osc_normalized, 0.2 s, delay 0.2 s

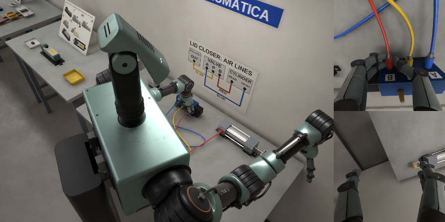R 621 -145 302, 0 0 -100, 0 100 0, 126, tips 0 -75 146, 12 74 147, -12 74 147. L 500 476 55, 11 3 -99, -20 98 1, 9, tips 0 13 144, 12 -13 146, -12 -13 146. Base. Camera -49 -423 1173, 29 62 -73, 90 -43 -1

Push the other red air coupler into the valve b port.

[0.000, 0.000, 0.000, 0.000, 0.000, 0.000, -1.00, 0.000, 0.000, 0.000, 0.000, 0.000, 0.000, 0.000, 0.000, 0.000, 0.022, 0.004, 0.006, 0.000, 0.000, 0.000, 1.00, 0.000, 0.000, 0.000, 0.000, 0.000, 0.000, 0.000, 0.000, 0.000, 0.000, 0.000, 0.000]
